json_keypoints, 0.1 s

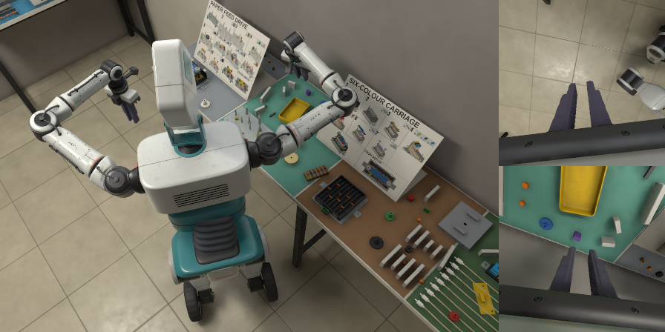R 498 -509 945, 25 -25 -93, 73 68 1, 23. L 470 220 937, 0 0 -100, -69 -73 0, 19. Base. Camera -719 -54 2150, 56 -9 -82, -23 -97 -6
{"right": {"points": [468.1, -478.4, 1057.4, 482.2, -523.7, 945.1, 513.8, -494.2, 945.5]}, "left": {"points": [470.2, 220.8, 1056.9, 456.8, 206.1, 937.0, 483.5, 234.4, 936.9]}, "base": [0.0, 0.0, 0.000]}

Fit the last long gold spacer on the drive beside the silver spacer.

{"right": {"points": [482.9, -477.3, 1058.9, 486.8, -518.7, 944.3, 522.3, -493.9, 944.7]}, "left": {"points": [470.2, 220.9, 1057.0, 456.9, 206.2, 937.0, 483.5, 234.5, 936.9]}}
